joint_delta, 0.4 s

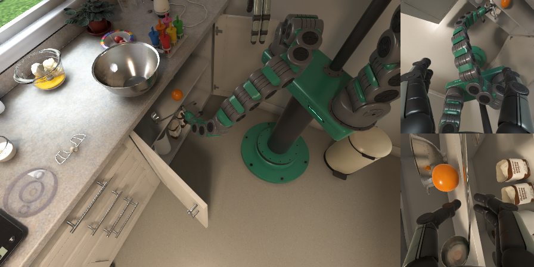R joints -57 35 25 14 106 -20 147, 614 -346 368, 12 -92 -38, -10 37 -92, 22, tips 0 -20 145, 12 20 146, -12 19 146. L joints -31 4 -2 15 3 36 99, 434 -49 1047, 0 0 -100, -40 -92 0, 126, tips 0 75 145, 12 -74 147, -12 -74 147. Camera 804 401 1395, -19 -46 -87, -90 43 -4

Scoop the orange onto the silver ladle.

R526504494501479505519502t500499500i500500500m500501500
